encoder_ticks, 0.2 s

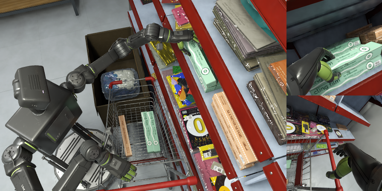R joints 107 25 -77 105 -108 92 -101, 481 -18 1143, 4 10 -99, 100 3 4, 73, tips 15 3 124, 21 90 125, 4 91 125, -13 91 121, -28 93 108. L joints 72 75 -20 88 50 -70 35, 519 591 1295, 66 10 -75, -61 -52 -60, 40, tips 16 -15 124, 20 -71 125, 4 -69 125, -12 -66 121, -28 -85 110. Torso joints 402. Camera 683 -166 2256, -24 39 -89, 87 49 -2
3265,2333,1170,3245,822,3099,896,73,15,3,124,21,90,125,4,91,125,-13,91,121,-28,93,108,2862,2897,1821,3046,2614,1256,2449,40,16,-15,124,20,-71,125,4,-69,125,-12,-66,121,-28,-85,110,402

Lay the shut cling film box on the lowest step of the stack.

3265,2334,1170,3245,822,3100,896,73,15,3,124,21,90,125,4,91,125,-13,91,121,-28,93,108,2837,2908,1825,3049,2617,1278,2460,25,19,-56,111,20,-51,120,4,-59,122,-12,-61,120,-28,-85,110,402
